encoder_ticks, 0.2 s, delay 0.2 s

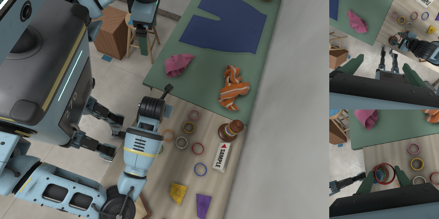R joints 79 17 -74 110 -116 79 7, 392 69 953, 8 44 -89, 98 -18 0, 58. L joints 127 36 -64 114 -58 115 -91, 331 156 1258, 0 0 -100, 0 -100 0, 110. Torso joints 475. Base. Camera 434 -230 1641, -4 39 -92, 98 18 4
2948,2237,1210,3301,724,2949,2126,58,3487,2462,1316,3349,1392,3357,1014,110,475,0,0,2048

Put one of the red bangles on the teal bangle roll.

2920,2233,1192,3394,635,2995,2316,48,3487,2461,1316,3349,1391,3357,1014,110,475,0,0,2048
